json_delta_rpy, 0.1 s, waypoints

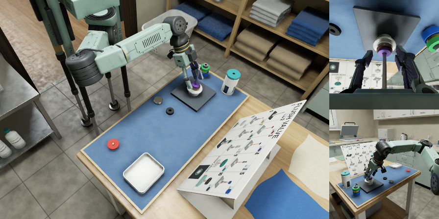R 640 180 97, 48 13 -87, -26 96 0, 59. Base. Camera 1074 -384 804, -44 41 -80, 64 77 5

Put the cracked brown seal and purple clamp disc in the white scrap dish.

{"arm": {"position": {"x": 10.1, "y": 3.3, "z": -10.0}, "rotation": {"roll": -0.1, "pitch": 0.0, "yaw": 0.2}}, "base": {"forward": -0.2, "left": 0.2, "turn_left": 0.0}}
